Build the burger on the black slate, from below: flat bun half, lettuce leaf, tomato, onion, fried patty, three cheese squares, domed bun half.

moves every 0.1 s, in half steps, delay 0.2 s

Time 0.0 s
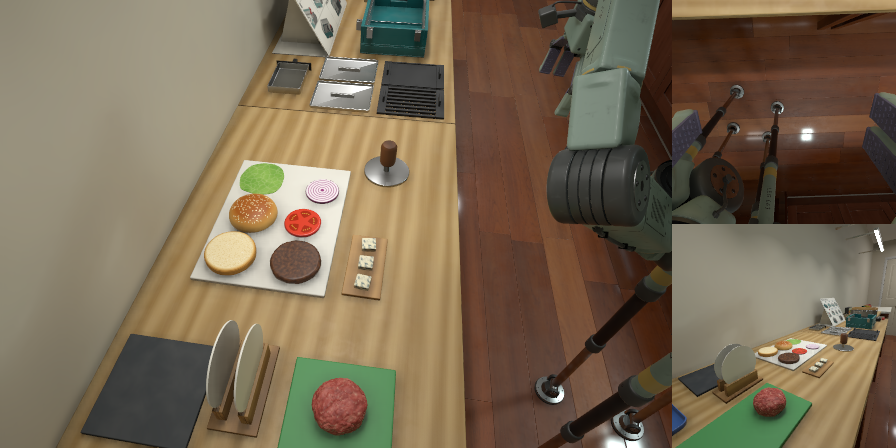C548 R595609426490599503518499598120e578593349

hold
B505500500
B518500500
B533500500
B545500500
B549500500
B545500500
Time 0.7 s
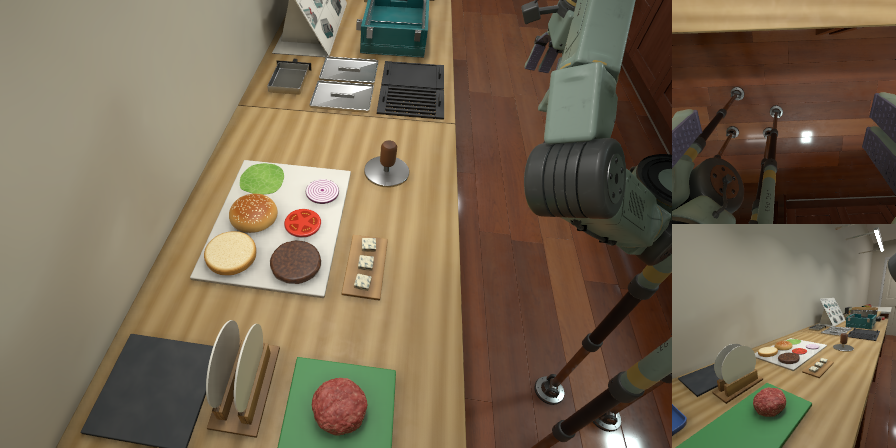C548 R586609430489599503518499598120e571593352

B534500500
B518500500
hold
hold
hold
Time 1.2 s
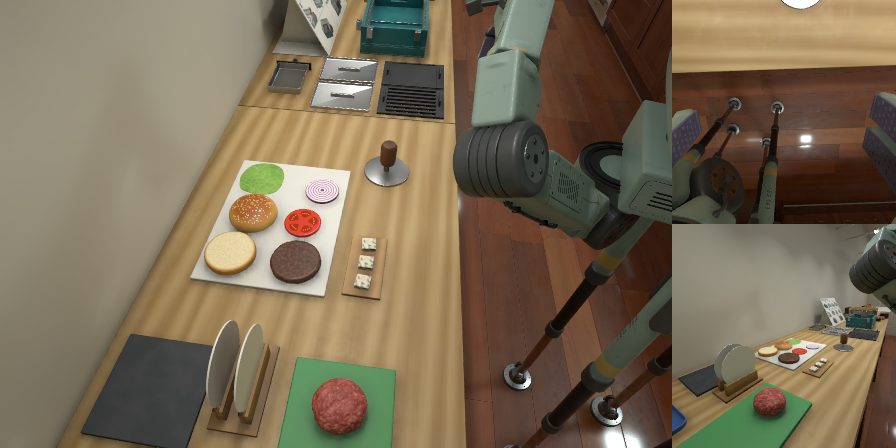C548 R569610438490599503518499598120e552593361

hold
hold
hold
hold
R490502503502498500500
R471506512504492501500
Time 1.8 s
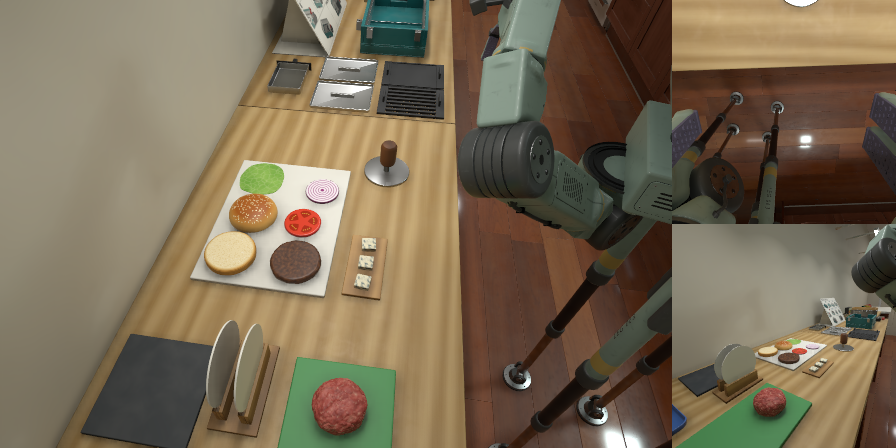C548 R570609437490599503518499598120e553593360

R444510519506484503500
R412516525511478505500
R380524525515472508500
R355534518514466512500e484532484
R328544507512460519500e482536484
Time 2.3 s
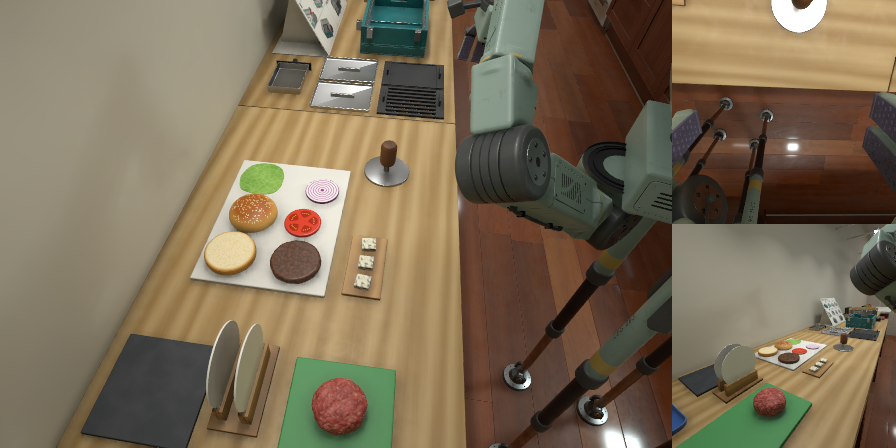C548 R558612441487599507508494600120e551595359

R307554490511456523500e483538480
R294566465507456525500e485542476
R289576438500458530500e485546474
R296582413494460533500e487546473
R307586391488462534500e490548471
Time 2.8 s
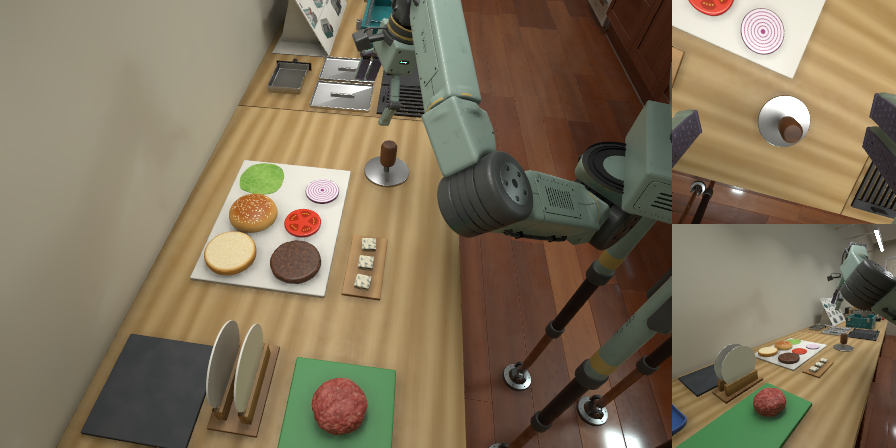C548 R510625440469595508473483595120e547605355

R328586378482466532500e493546475
R353580373478472531500e495542476
R377572372473478530500e497540476
R403562385475484523500e497538478
R428550404476490519500
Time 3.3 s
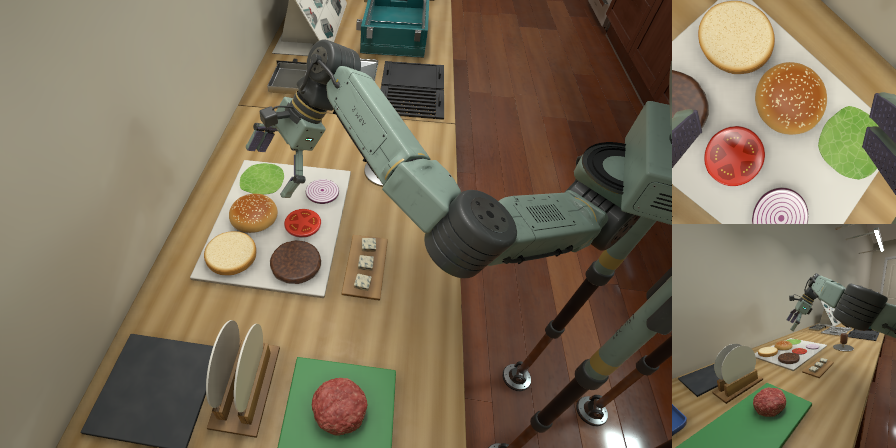C548 R461648410446582481447484584120e544617349

R450538424480492515500
R467528446485496510500
R482514472493498507500
hold
hold
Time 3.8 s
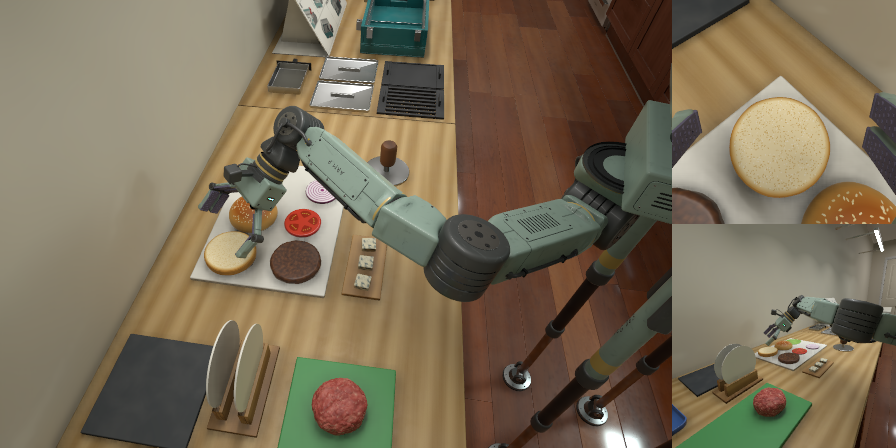C548 R443661386438567461441492580120e543624345

hold
R500500498
hold
R502500498
hold
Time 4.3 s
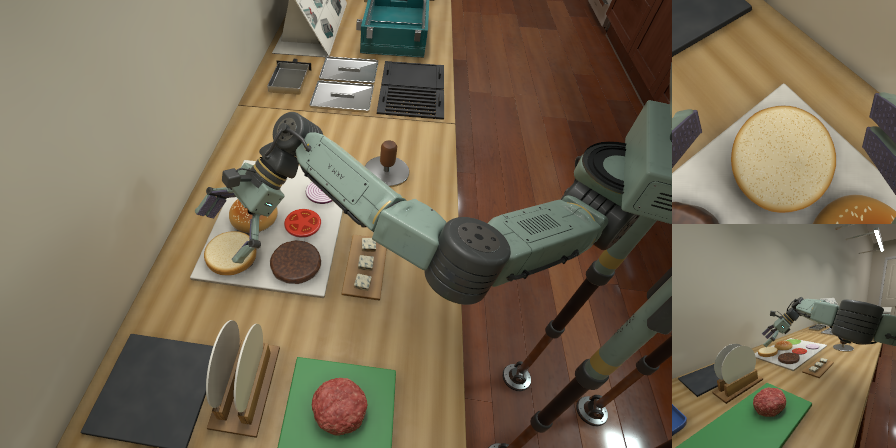C548 R442661385437566460441492580120e544624344

hold
R499518506500500500496
R497538510500502500500
R497544508
R500538504
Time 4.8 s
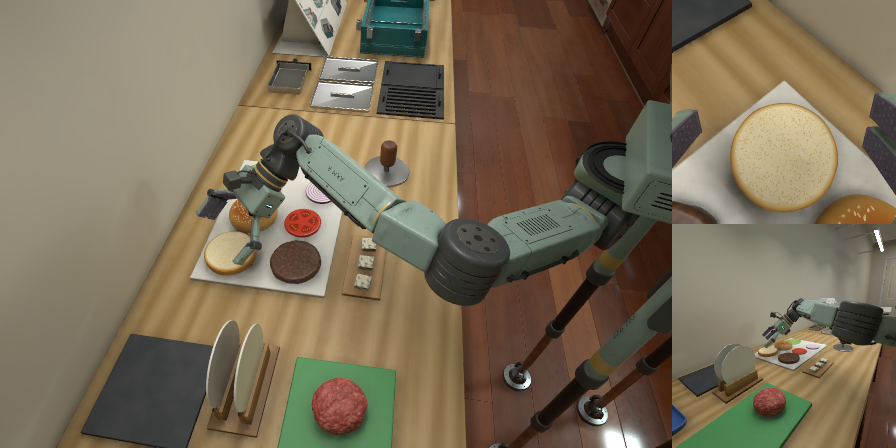C548 R442662385437566460441492580120e543625344

R502538502
R500538500
R500532498
R500522500
R500510500
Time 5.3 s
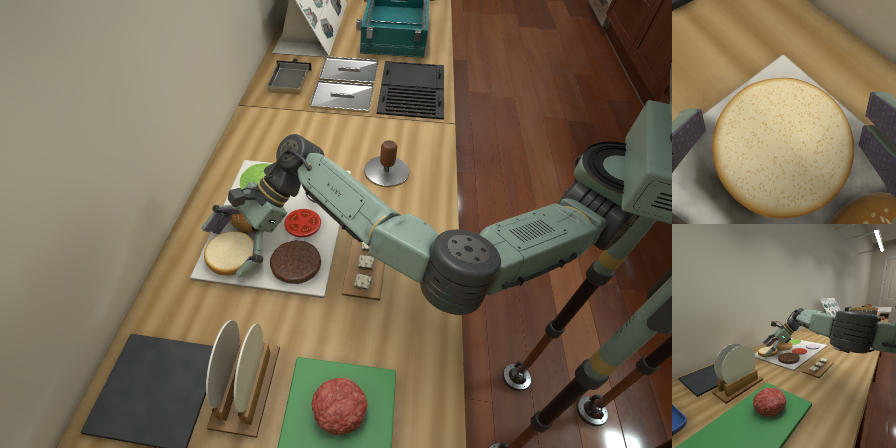C548 R442674386436566460441492581116e542630344

hold
hold
R502500502502500500490
R506496503502500500490
R509494505502500502478
R507492505504500501500
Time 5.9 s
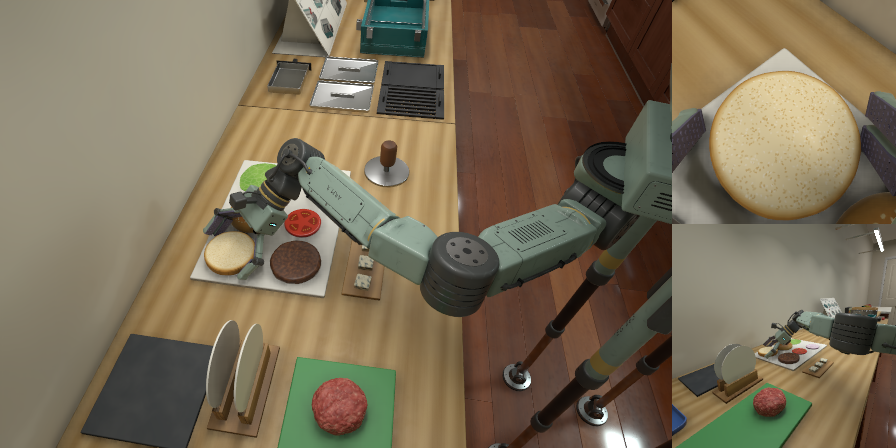C548 R442676386436566460442492581114e542631344

hold
hold
R500502500500500500496
hold
hold
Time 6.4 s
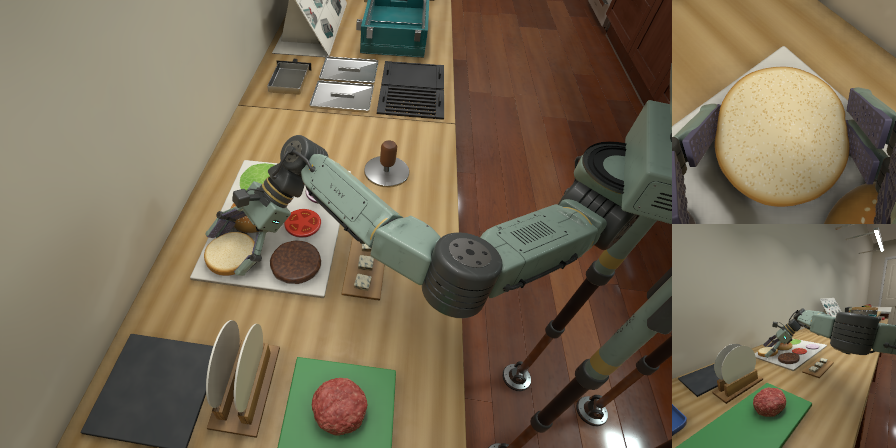C548 R444674387436566462442490581094e543631343

R498502498500500500497
hold
hold
R500502498
R500492498
R500480498
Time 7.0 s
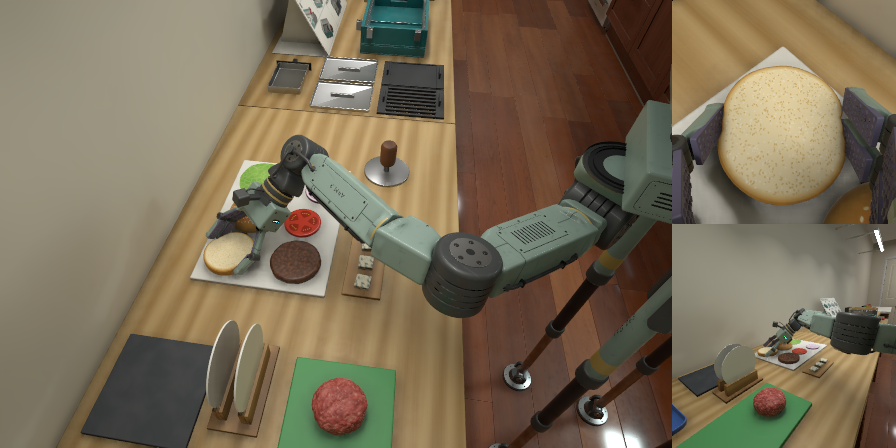C548 R444674387436566462442490581088e543631343

R497458494
R497446490
R497452488
R497468488
R497484492
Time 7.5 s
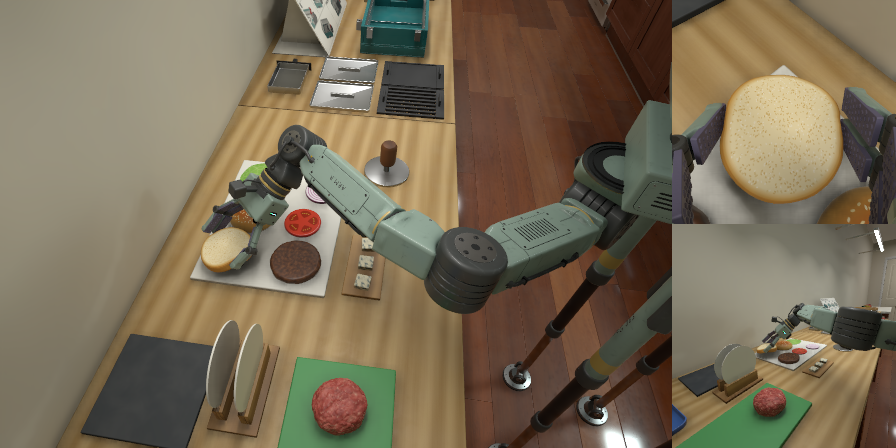C548 R443666386436566461442490581088e544627343

hold
hold
hold
hold
R500500502
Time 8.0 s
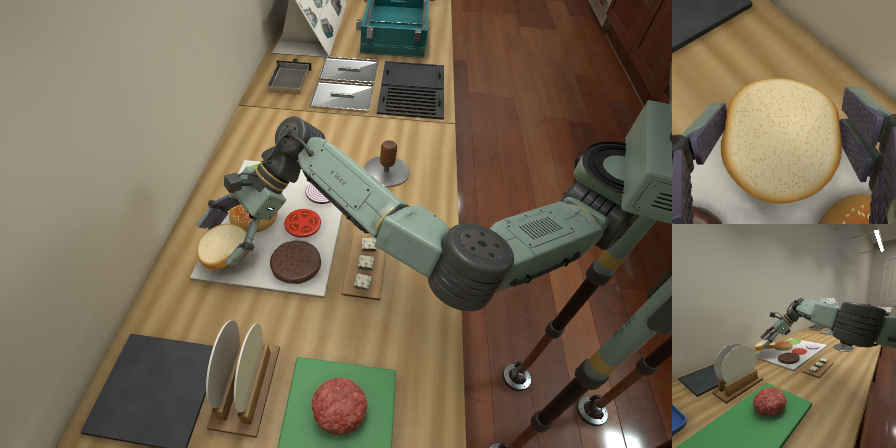C548 R443662384436566462442490581087e545625342

hold
R500500502
hold
hold
hold
R497500490500498500500
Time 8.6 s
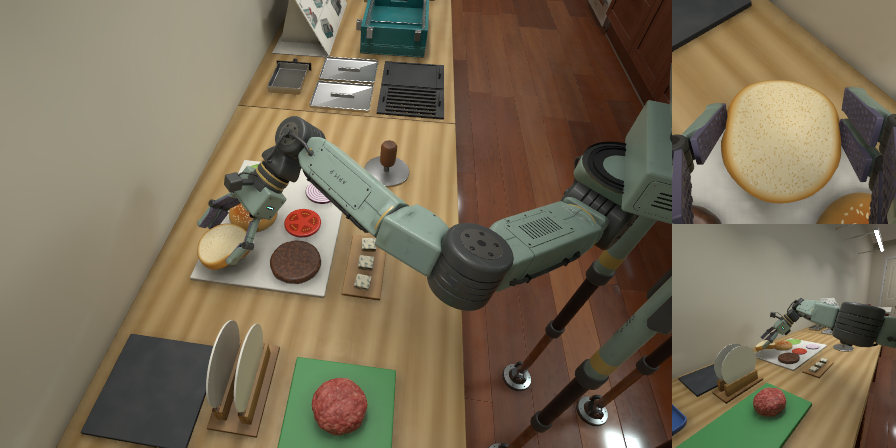C548 R443662384436566461442490581087e544625342

R493500477498494502500
R487500457498488502500
R482500440496484502500
R476500420497478504500
R472500405495474505500
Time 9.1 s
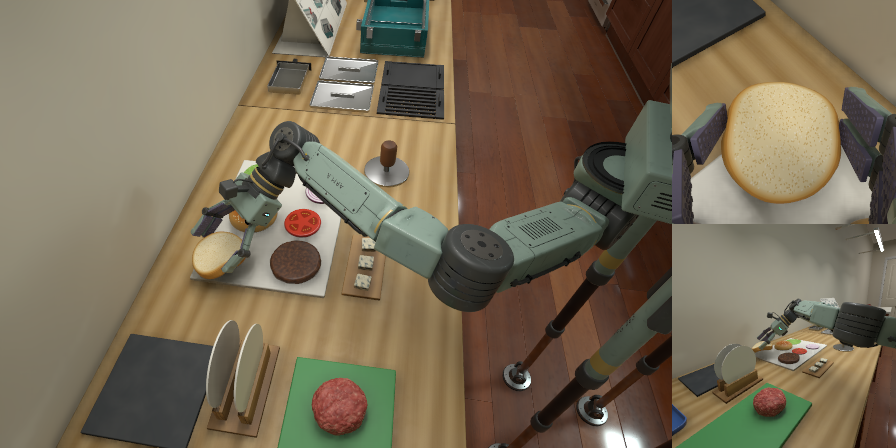C548 R441662378438565457437491577087e545626342

R471502399495470505500
R471502399495468507500
R469502399493468507500
R469502397493468507500
R469504399493470505500
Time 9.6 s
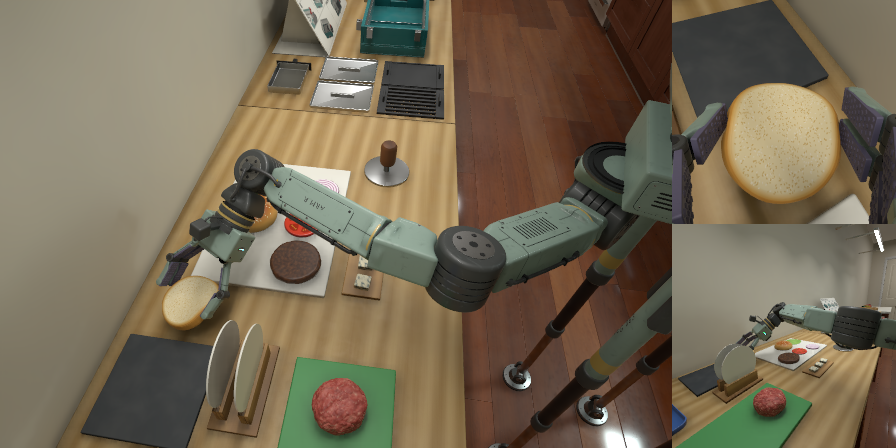C548 R433663351449560439419490558087e543628343

R472506405495474505500
R475508414495482505500
R479510428497490504500
R484514454
R490518469
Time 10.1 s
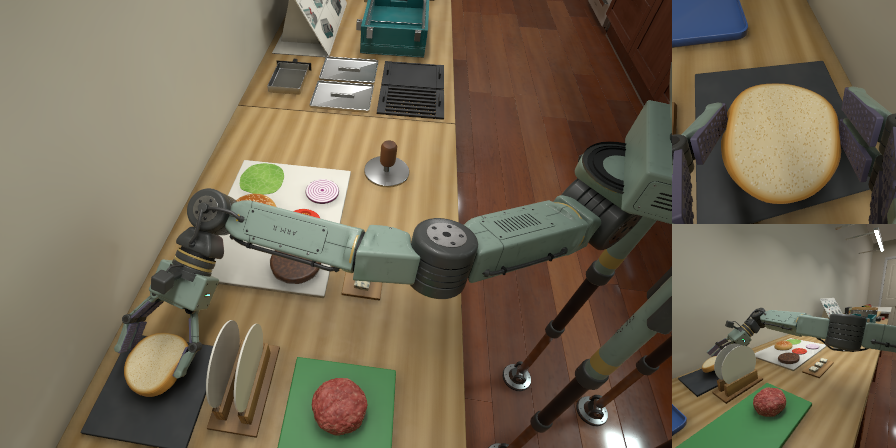C548 R426665325463555425408490538087e537633352

R494526487
R498534496
R498534502
R500526502500500500513
R500516498500500498500
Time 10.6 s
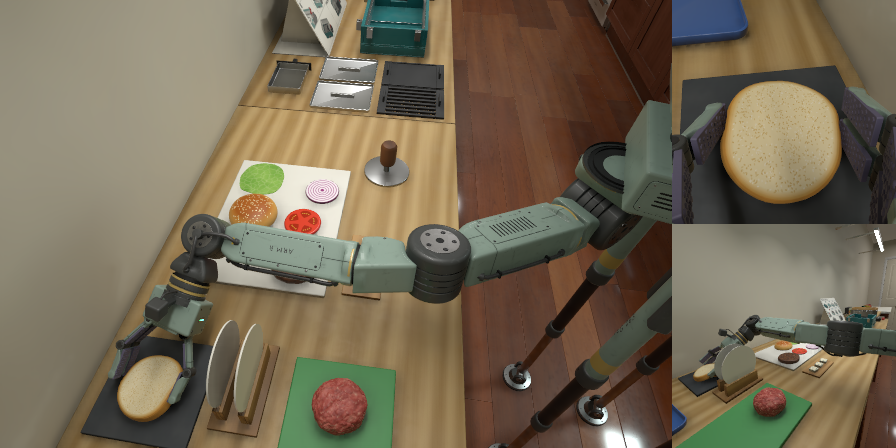C548 R424672319463555425408489537088e536637353

R497508494500500498523
R495504495500500498500
R495504495498500498500
hold
hold
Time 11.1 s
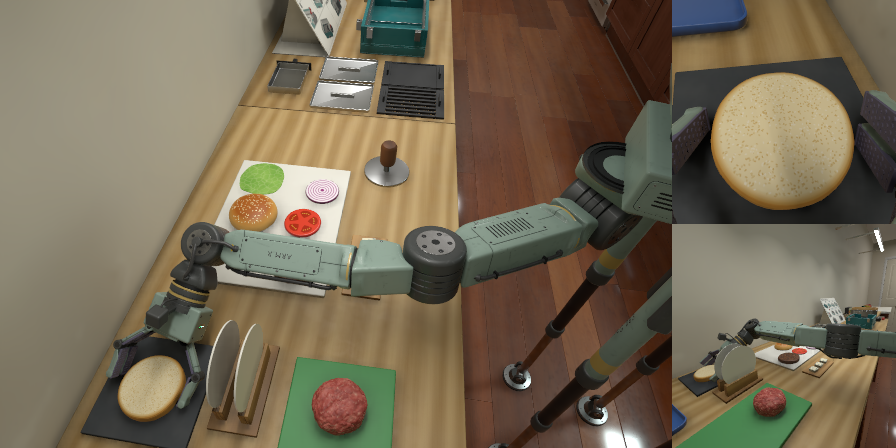C548 R423675318464555425408490537112e535640354

hold
hold
hold
R500500498
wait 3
R501486506500502500500
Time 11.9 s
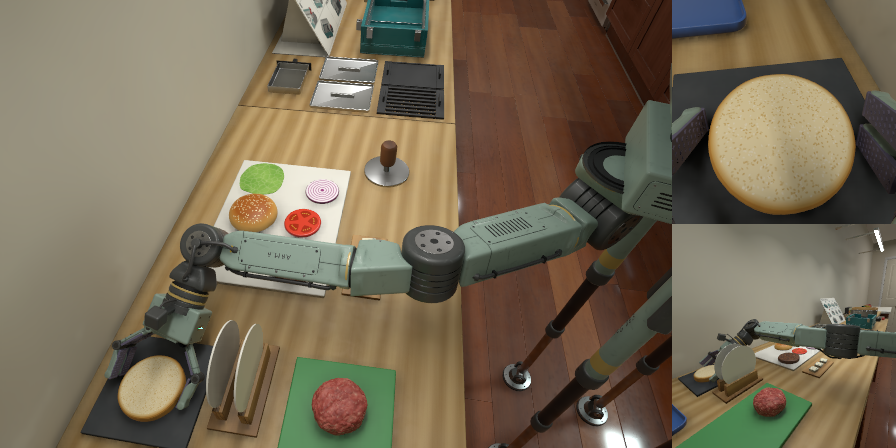C548 R423675318464554424408491537112e535640354

R504474516502506500500
R509464539502510500500
R514464567502516500500
R519468586502518500500
R522474598502520500460
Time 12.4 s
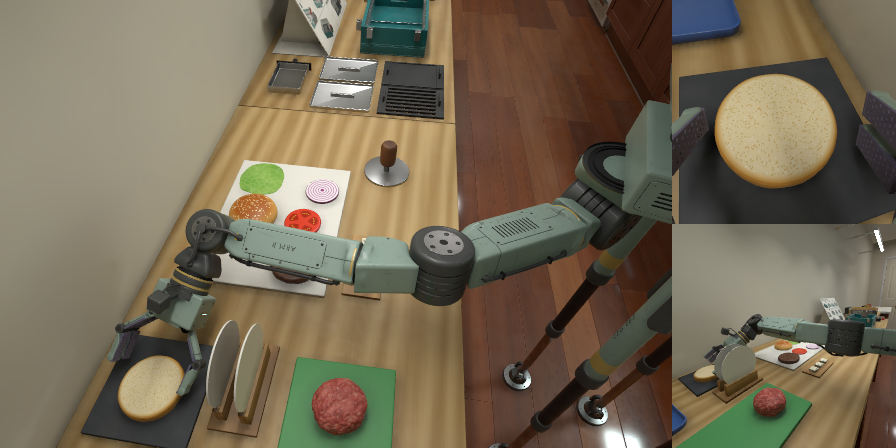C548 R424670322461555426409491541112e537636351

R523482600502522500460
R523488602504522500460
R523488602504522500460
R523492606504524500460
R521494604504524500460
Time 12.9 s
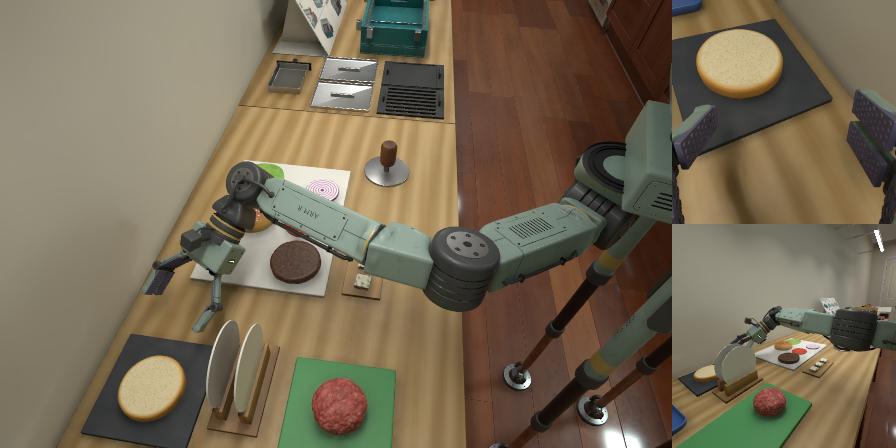C548 R430663351445556438421489560096e542629344

R521494604504526500460
R523496604502526500467
R523498602502524500500
R523498606504524500500
R523498606504526500500
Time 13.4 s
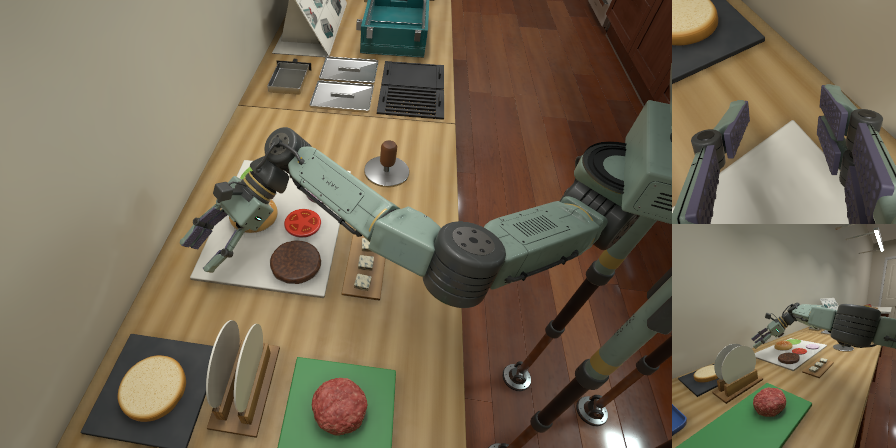C548 R437662380432557454437488577051e543627344

R523500602504526500500
R523500602504524500500
R523500606502524502500
R523500604502524502500
R525502604504524500500e488496530
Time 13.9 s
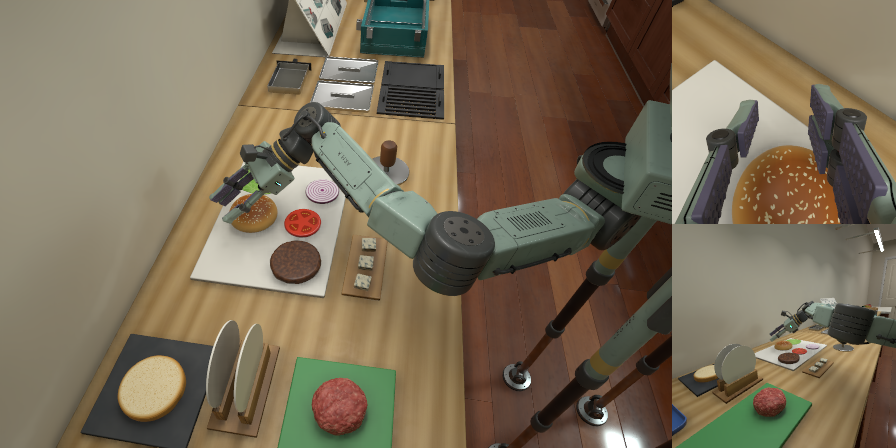C548 R442661406424558471455485588041e540626349

R525502604504524500500
R523502602502522500500
R523502600502522500500
R522502592502520502500
R518502576502516502500
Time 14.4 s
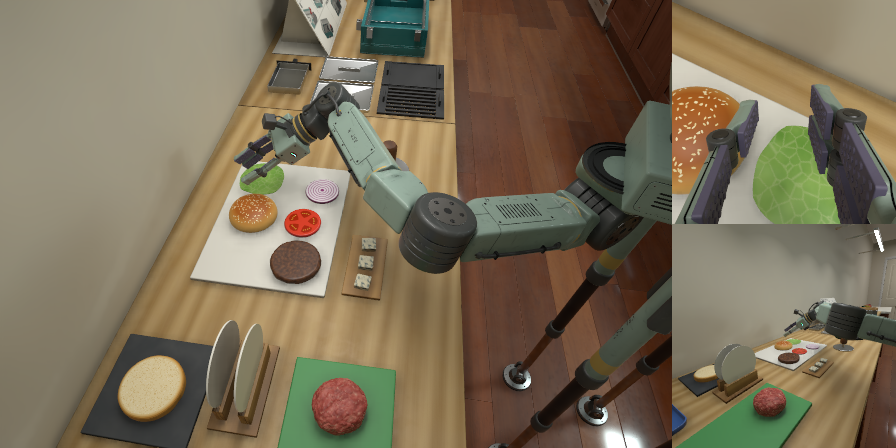C548 R449662438419558492477483596041e536627359

R513502555502510500500
R508500535502506500500
R504500516
R500500504500502500500
R500500500
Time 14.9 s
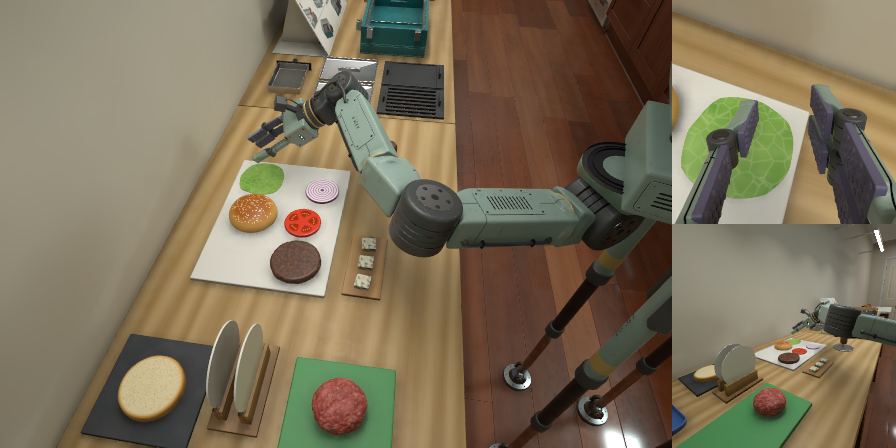C548 R453662453418558501488481597041e533628367

hold
R500504500
R500520498
R502538498
R502546498
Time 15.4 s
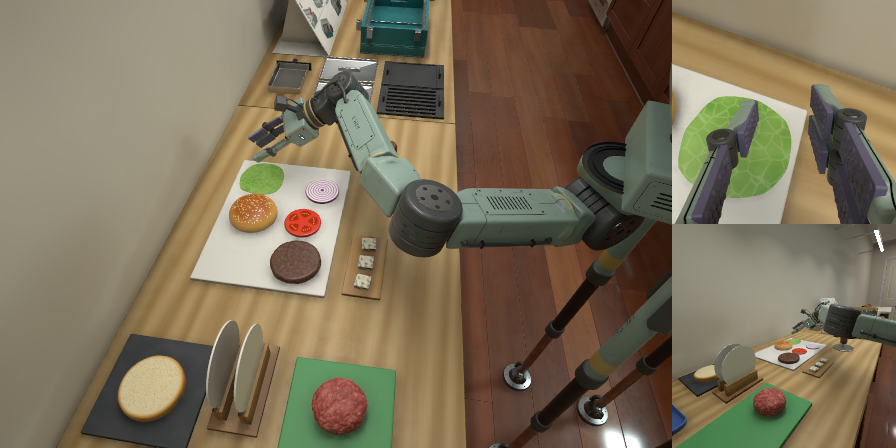C548 R453663454418558502489481598041e532628367

R500540500
R500530500
R500520500500500500496
R500508498502500500500
R501504494506500499490
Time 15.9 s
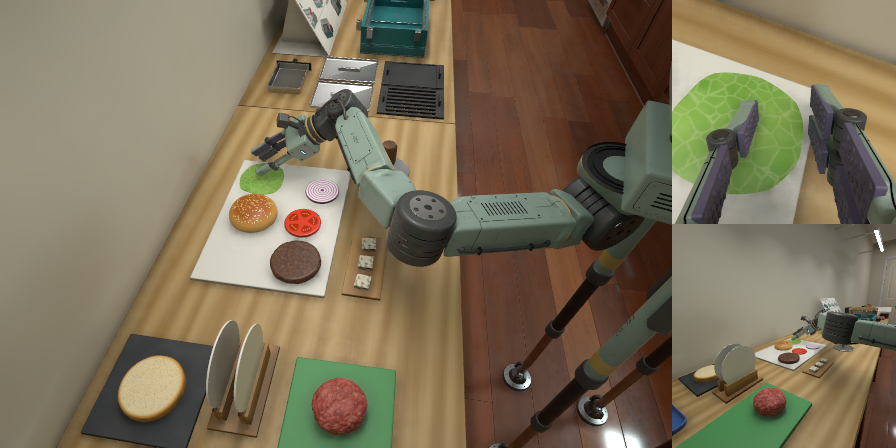C548 R453673454418558502489481598041e532633367

R501502492510500499500e505502479
R501502492514502498490
R499502488518502498500
R498502486522502497490
R500502484524502495500
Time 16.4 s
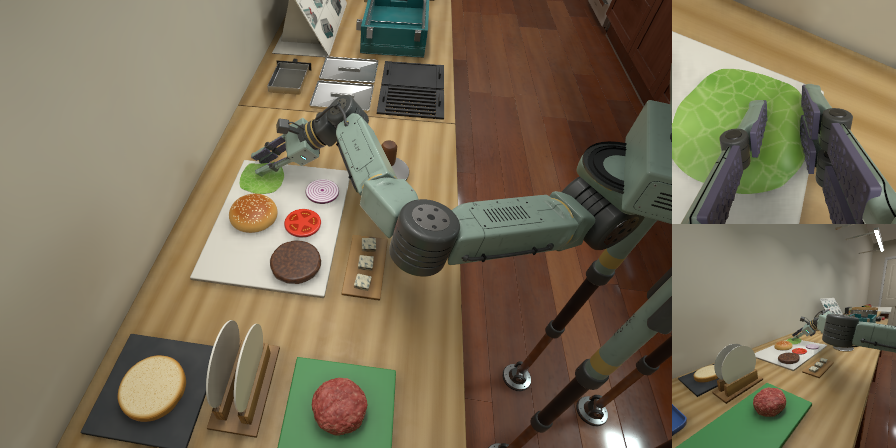C548 R453673452419558507489473596024e532635363

R500502484522502495495
R499502490
R498502496504500500500
hold
R500502498500500500495
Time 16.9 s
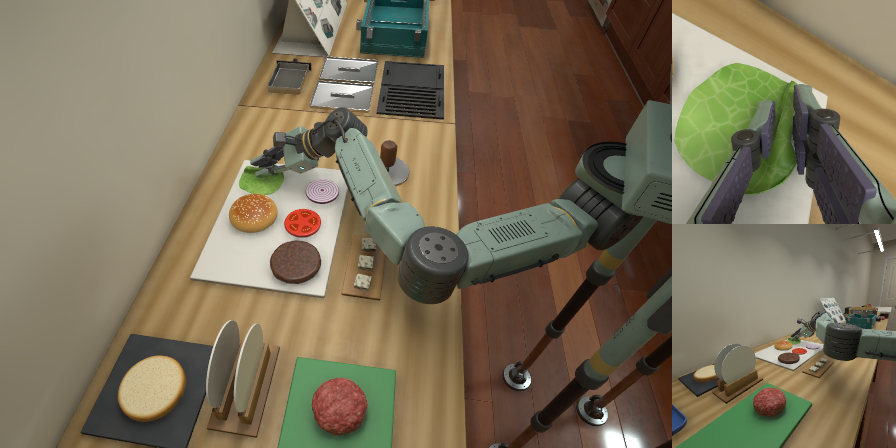C548 R453673449420558518490458590015e535640354

hold
hold
R498500502500500500497
hold
R500500500
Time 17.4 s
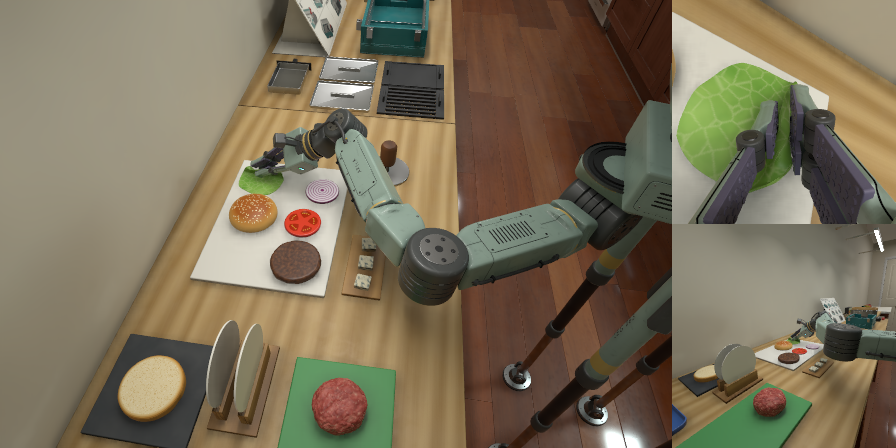C548 R453673448420558518490458590009e535641353

R500500498
R500492498
R500482496
R499464494500500500505
R497452488
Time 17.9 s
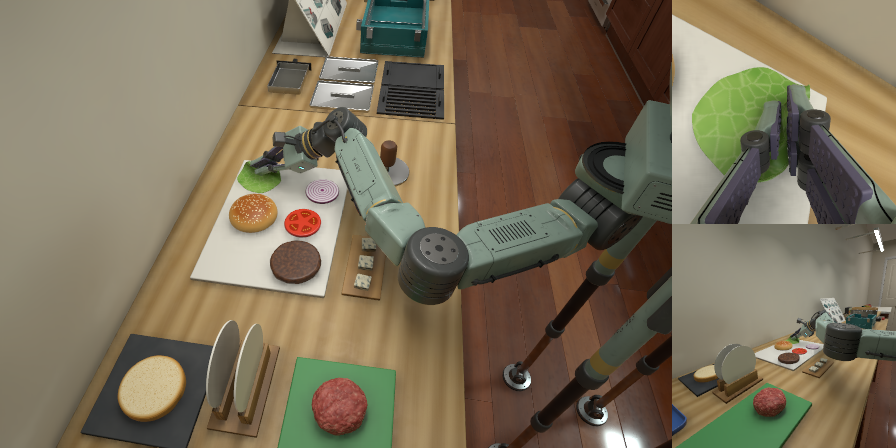C548 R453672448420558518490458590004e535640353

R496440480e511464489
R493430475500500500497
R495432474
R495444476
R493458479
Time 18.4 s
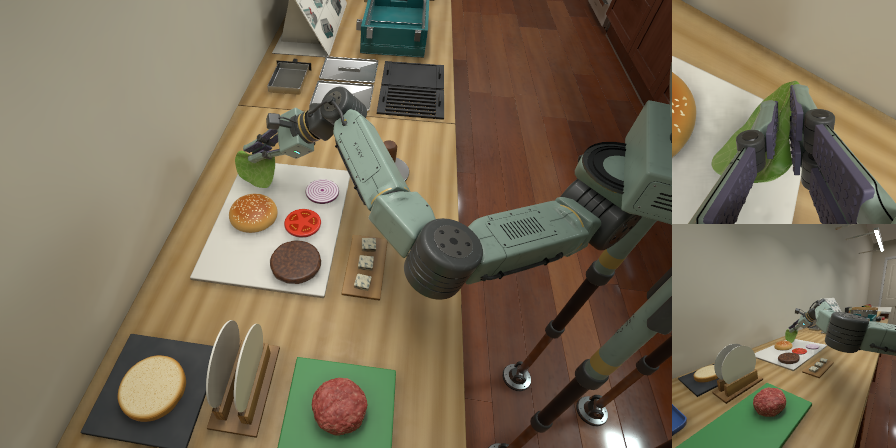C548 R452657444420558518490458590008e538633351

R496472486500500500505
R499488494
hold
hold
hold
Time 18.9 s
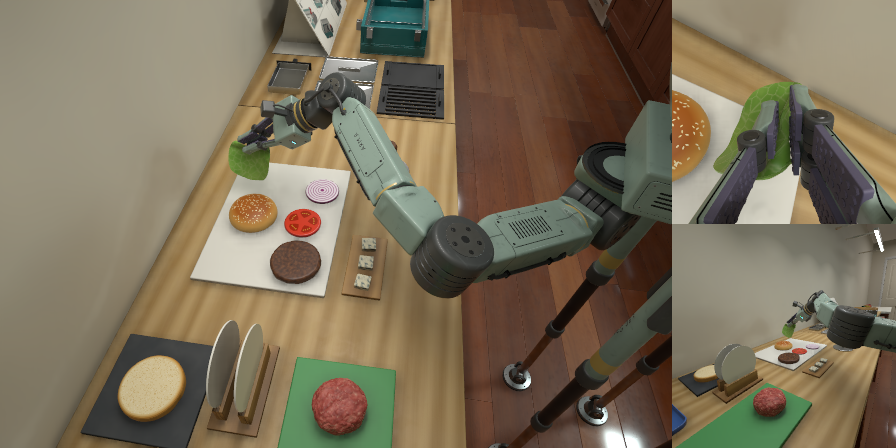C548 R451649440420558518490458590008e540628349

hold
hold
R497490490500496500500
R495480476500492500500
R491476447500484500500
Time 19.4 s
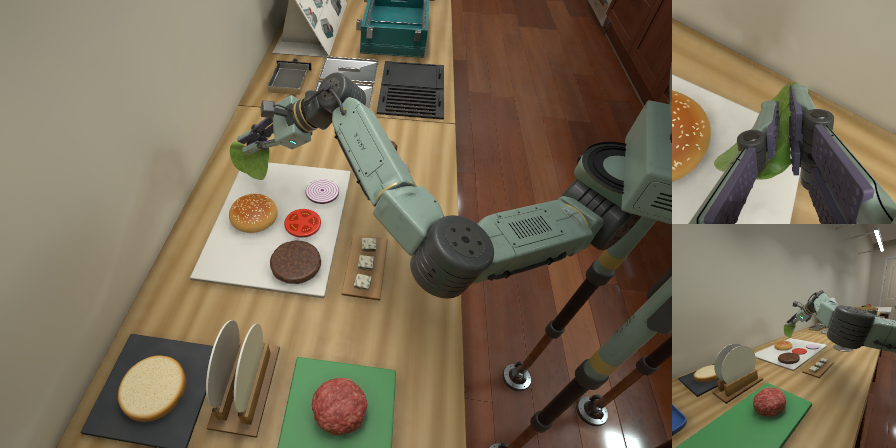C548 R451648439420558518490458590008e540628349

R486480419500476500500
R480486404500472500500e523482471
R479488398500468502500
R481492394498466502500
R482496391498466500500
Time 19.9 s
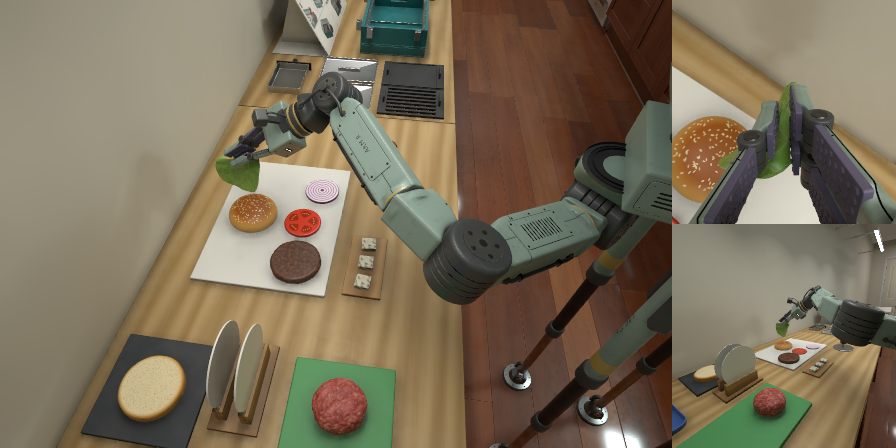C548 R448643420418558502472458586008e544625344

R480496390498464500500
R480496392500464502500
R482498391500462502500
R482498391498462500500
R481500394498464500500
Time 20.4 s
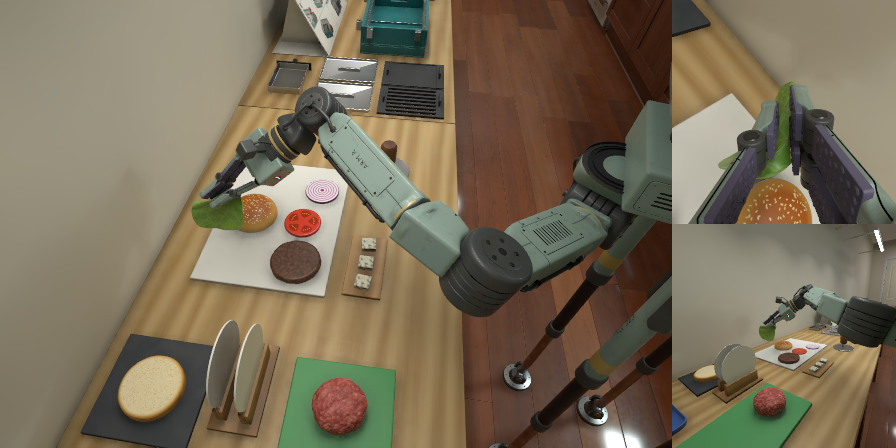C548 R443642390422556474446457572008e548623338

R481500394498466502500
R482502389498464502500
R482502391500466502500
R481502394500468502500
R481506394498470500500
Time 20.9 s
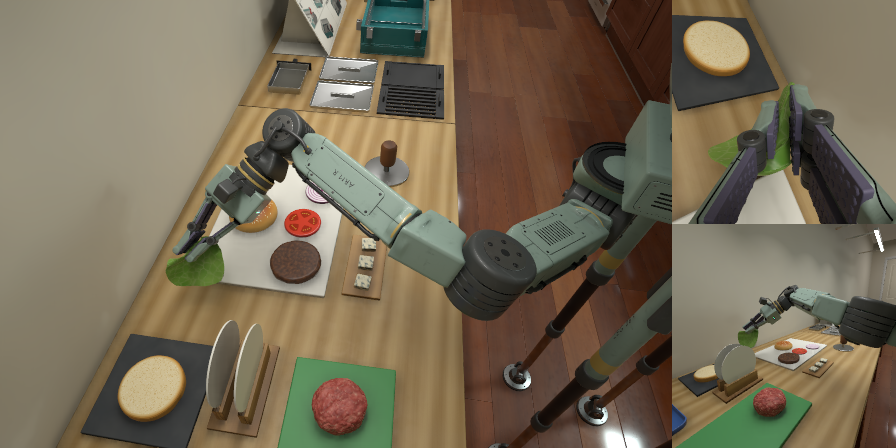C548 R438642360434556449425457551008e549623337

R481508396498478500500
R480508402498486502500
R480510408
R482514424500498500500
R485520441
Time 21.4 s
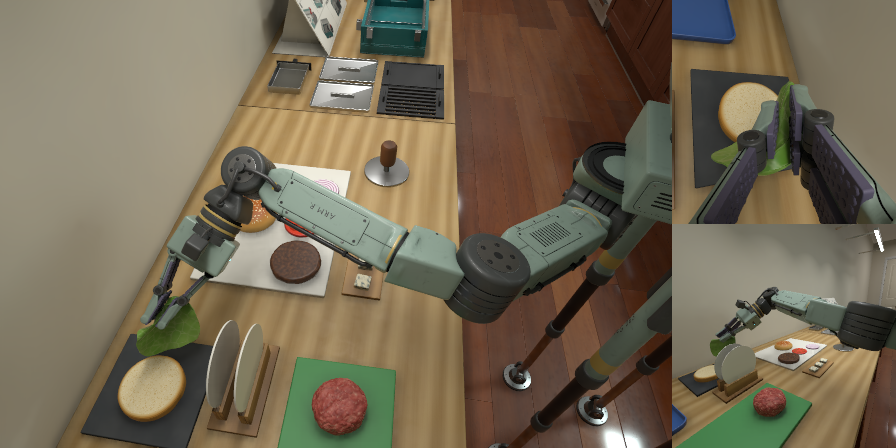C548 R433644331446555436416457534008e548625337

R485526458
R484538482
R480552500
R473562511
R467564514
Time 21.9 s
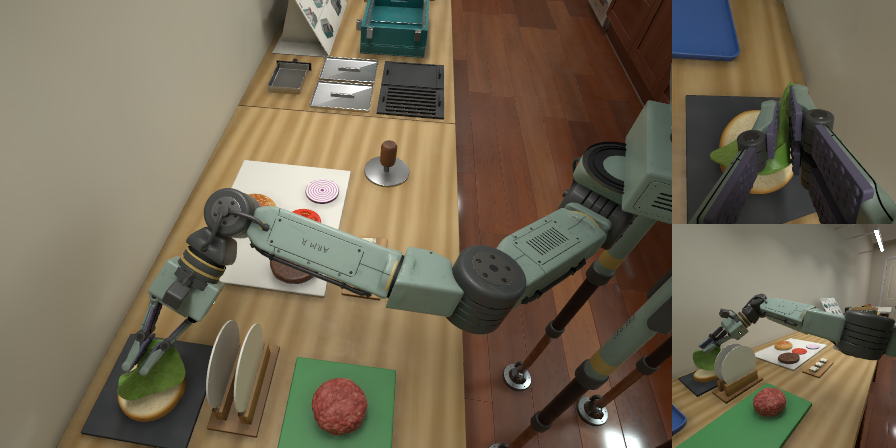C548 R428651319447555436416457533008e548630336

R469554514
R473544511
R481530508
R487520508498500500512
R489508507493500491500
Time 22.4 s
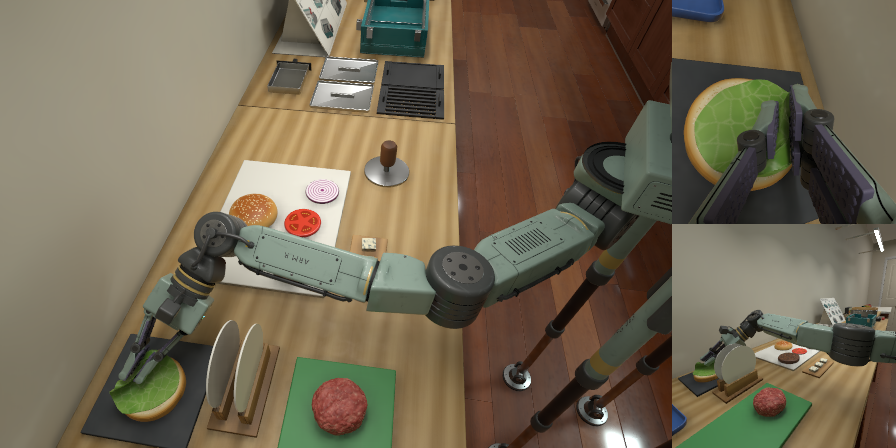C548 R420666323447555436416457533008e542638342

R485502510486498482523
R483498510483498480500
R485496510486498482516
R491478505492498487500
R495464505495500493500
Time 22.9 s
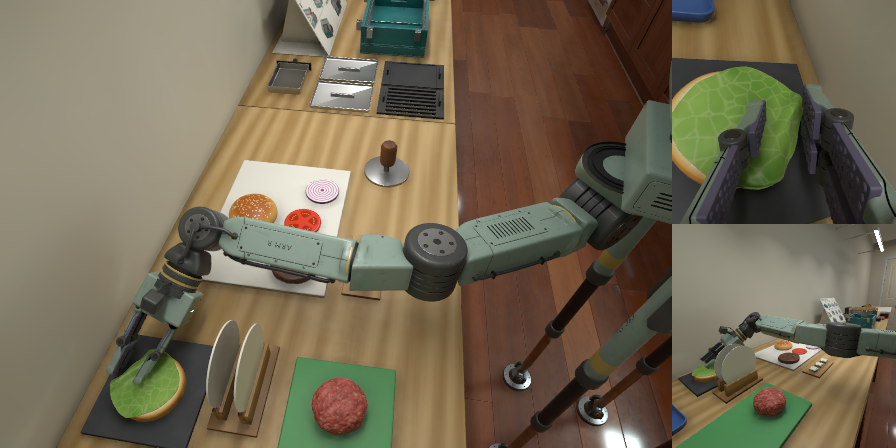C548 R417668325454555430411472536033e535639354

R498472502
hold
hold
hold
hold
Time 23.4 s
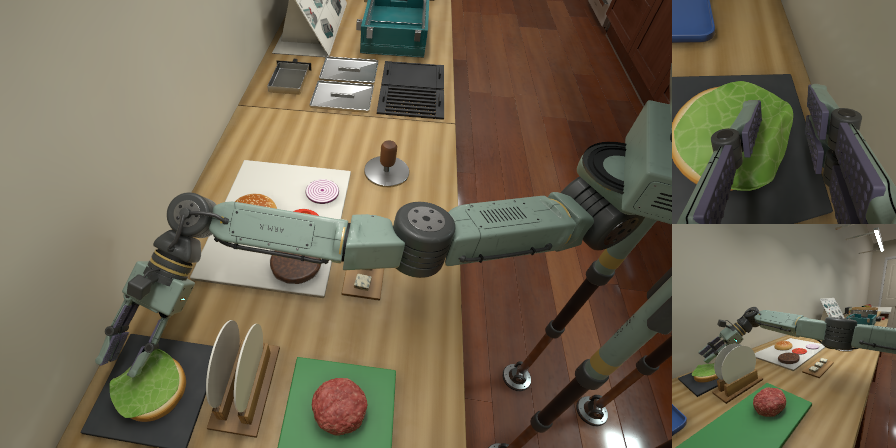C548 R416663325457555428410477536036e532637364

R507500511500506500500
R517500526500514498540
R531498538498524498540
R538498550498532498540
R543500555500534498540e552478415
R544502559500536496540
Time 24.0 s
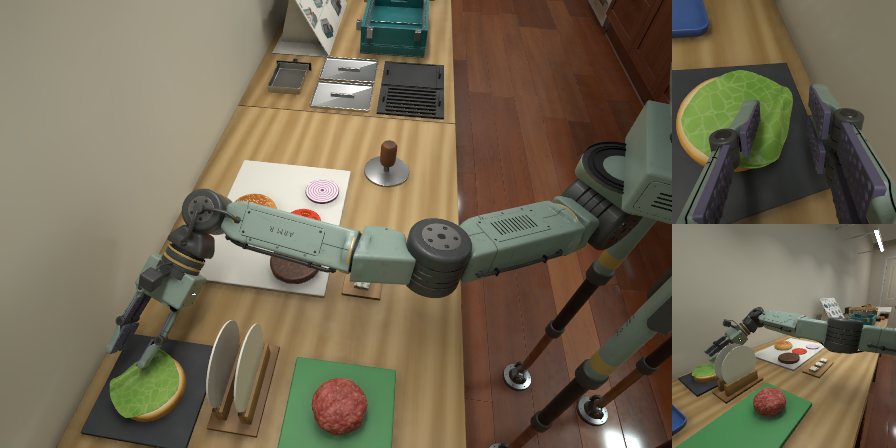C548 R419663331450554432414478546041e537635351

R543502557498538496537
R541500555498538496500
R539500554498536496500
R539500554500536498500
R539500554500538498500
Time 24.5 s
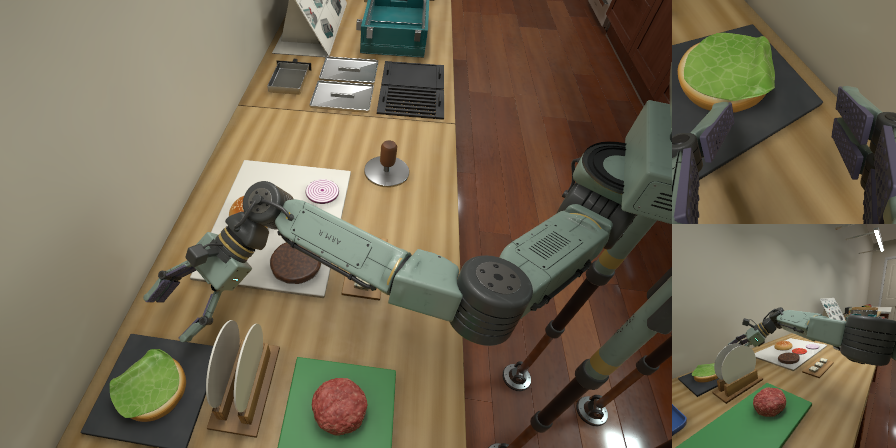C548 R431663346431554452434481573084e552631331

R539500552498538496500
R539500554498538496500e542494467
R537500552498538498500e539494471
R537500552498538498500e537496473
R537500552500538496500
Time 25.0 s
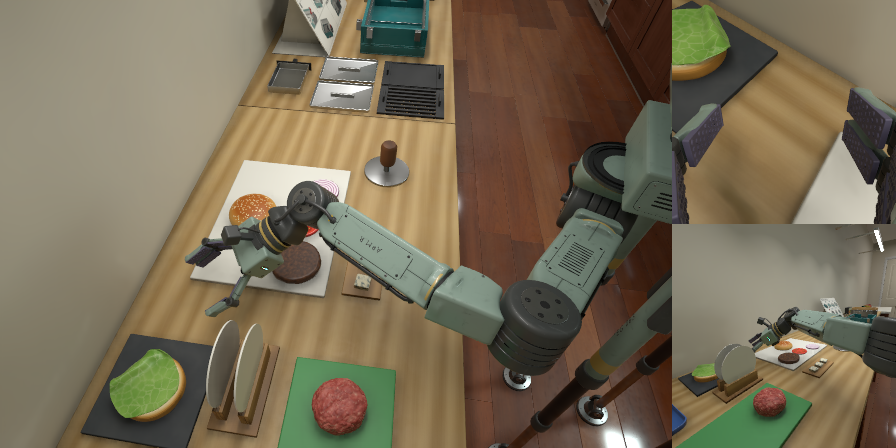C548 R441663361420555477463484591094e563630321

R538500550498538496500
R538500550498538498500
R539500552498536498500
R539500554498538496500
R539500552498538496500e523492489
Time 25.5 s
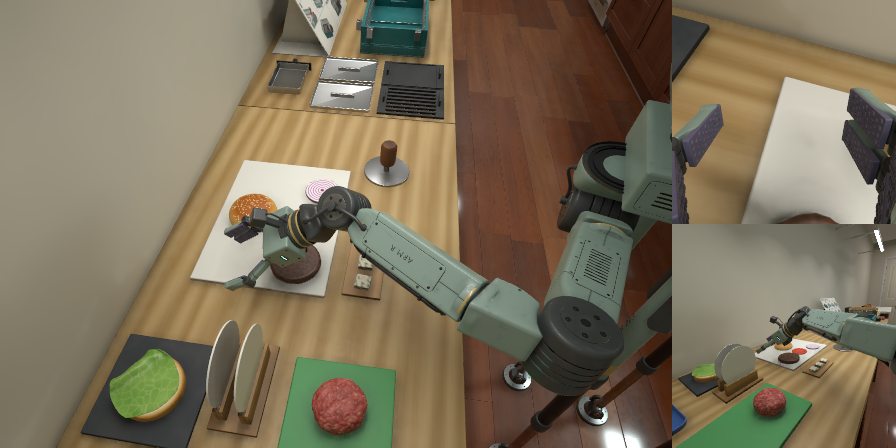C548 R452663375417556505497487599094e572630315

R541500551500538498500e517492494
R541500553500536498500
R541500555498536498500
R543502555498538496500
R545502557498538496500
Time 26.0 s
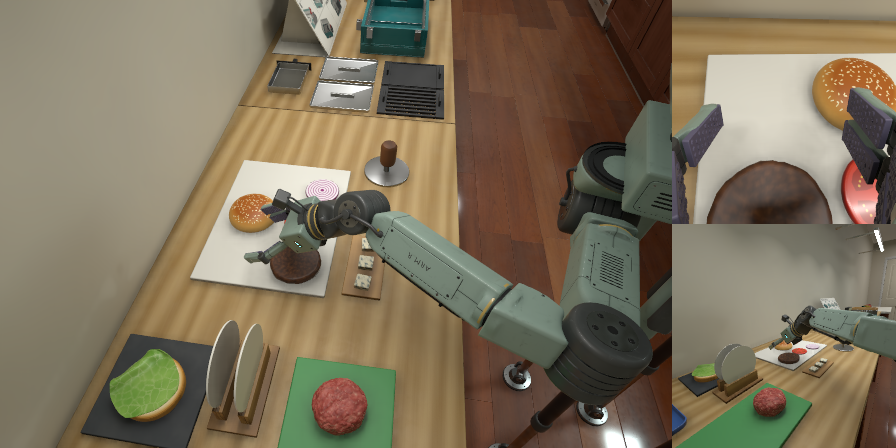C548 R463663390425558532531489594094e578628312

R545500557498536498500
R545500557498534498500
R536502546498528498500
R522500532500518498500
R512500517500510498500
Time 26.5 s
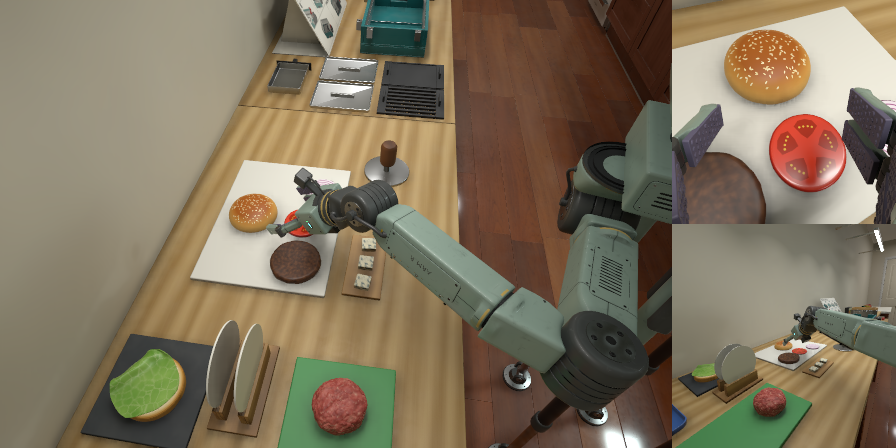C548 R475663406441561553561490579094e577632311

hold
hold
hold
R500522500
R500542500
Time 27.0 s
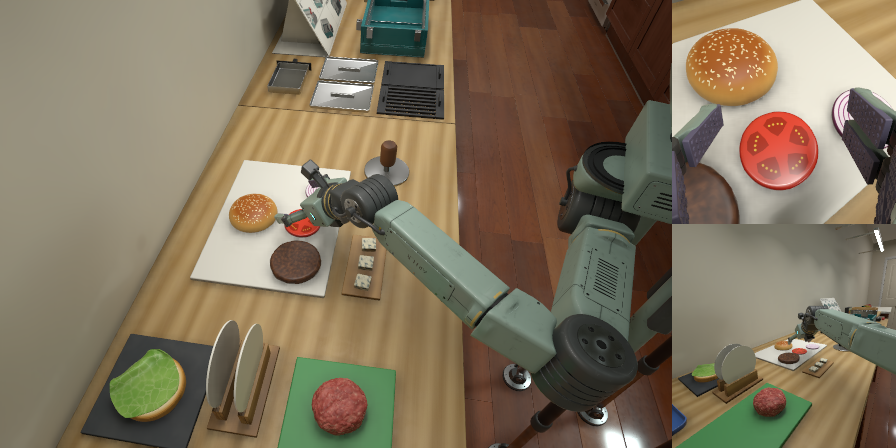C548 R478663410446561558568490573094e576634312

R500546500
R500540500
R500530500
R502520500500500500489
R502508498
